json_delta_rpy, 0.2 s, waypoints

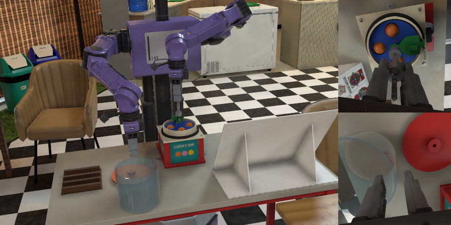R 664 -239 159, 0 0 -100, -100 1 0, 30. L 462 -28 268, 0 -1 -100, -94 35 0, 22. Base. Camera 1896 -327 770, -92 17 -36, 20 98 -5

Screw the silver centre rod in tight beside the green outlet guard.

{"right": {"position": {"x": -0.4, "y": 0.7, "z": 0.8}}, "left": {"position": {"x": 0.3, "y": 2.1, "z": -15.9}, "rotation": {"roll": 0.1, "pitch": 0.3, "yaw": -0.2}, "grip": 0.00}}
